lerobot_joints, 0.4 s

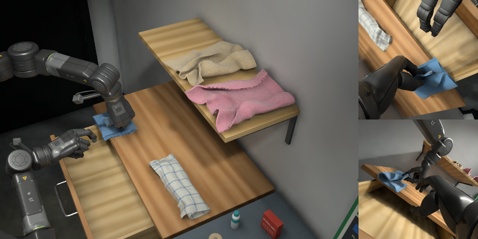R joints 44 22 -71 128 -30 -82 64, 466 14 841, 65 14 -74, 73 15 67, 50, tips 15 14 124, 24 79 125, 6 79 125, -10 40 67, -22 39 60. L joints 95 14 -85 68 -106 88 142, 604 93 841, 18 63 -75, -10 77 63, 3, tips 14 -32 126, 24 -51 126, 5 -49 125, -10 -43 56, -22 -42 51. Torso joints 190. Base. Camera 348 -911 1771, 32 66 -68, 89 -45 -1
{"right_j1.pos": 44.5, "right_j2.pos": 21.6, "right_j3.pos": -71.3, "right_j4.pos": 128.3, "right_j5.pos": -29.6, "right_j6.pos": -82.2, "right_j7.pos": 64.3, "right_grip.pos": 52, "right_thumb_x.pos": 15.0, "right_thumb_y.pos": 14.2, "right_thumb_z.pos": 124.3, "right_index_x.pos": 23.9, "right_index_y.pos": 79.3, "right_index_z.pos": 125.3, "right_middle_x.pos": 6.2, "right_middle_y.pos": 79.3, "right_middle_z.pos": 125.5, "right_ring_x.pos": -9.9, "right_ring_y.pos": 40.1, "right_ring_z.pos": 66.6, "right_little_x.pos": -21.6, "right_little_y.pos": 38.8, "right_little_z.pos": 59.8, "left_j1.pos": 95.3, "left_j2.pos": 13.8, "left_j3.pos": -84.7, "left_j4.pos": 68.0, "left_j5.pos": -105.9, "left_j6.pos": 87.7, "left_j7.pos": 141.7, "left_grip.pos": 3, "left_thumb_x.pos": 14.4, "left_thumb_y.pos": -32.5, "left_thumb_z.pos": 125.9, "left_index_x.pos": 24.1, "left_index_y.pos": -51.1, "left_index_z.pos": 125.9, "left_middle_x.pos": 5.5, "left_middle_y.pos": -49.0, "left_middle_z.pos": 124.8, "left_ring_x.pos": -10.1, "left_ring_y.pos": -43.3, "left_ring_z.pos": 55.7, "left_little_x.pos": -21.7, "left_little_y.pos": -41.5, "left_little_z.pos": 50.7, "t1.pos": 189.5, "forward.pos": 0.0, "left.pos": 0.0, "turn_left.pos": 0.0}

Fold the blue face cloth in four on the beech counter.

{"right_j1.pos": 44.4, "right_j2.pos": 21.4, "right_j3.pos": -71.4, "right_j4.pos": 128.3, "right_j5.pos": -29.8, "right_j6.pos": -82.3, "right_j7.pos": 64.3, "right_grip.pos": 52, "right_thumb_x.pos": 15.2, "right_thumb_y.pos": 14.6, "right_thumb_z.pos": 124.4, "right_index_x.pos": 23.8, "right_index_y.pos": 79.0, "right_index_z.pos": 125.3, "right_middle_x.pos": 6.2, "right_middle_y.pos": 79.3, "right_middle_z.pos": 125.0, "right_ring_x.pos": -9.9, "right_ring_y.pos": 39.8, "right_ring_z.pos": 66.5, "right_little_x.pos": -21.3, "right_little_y.pos": 38.9, "right_little_z.pos": 59.5, "left_j1.pos": 95.3, "left_j2.pos": 14.2, "left_j3.pos": -84.7, "left_j4.pos": 68.3, "left_j5.pos": -105.9, "left_j6.pos": 87.7, "left_j7.pos": 141.7, "left_grip.pos": 0, "left_thumb_x.pos": 17.4, "left_thumb_y.pos": -61.1, "left_thumb_z.pos": 115.5, "left_index_x.pos": 20.9, "left_index_y.pos": -38.4, "left_index_z.pos": 120.4, "left_middle_x.pos": 5.0, "left_middle_y.pos": -39.3, "left_middle_z.pos": 119.6, "left_ring_x.pos": -10.3, "left_ring_y.pos": -43.6, "left_ring_z.pos": 55.5, "left_little_x.pos": -21.1, "left_little_y.pos": -41.0, "left_little_z.pos": 51.4, "t1.pos": 189.5, "forward.pos": 0.0, "left.pos": 0.0, "turn_left.pos": 0.0}
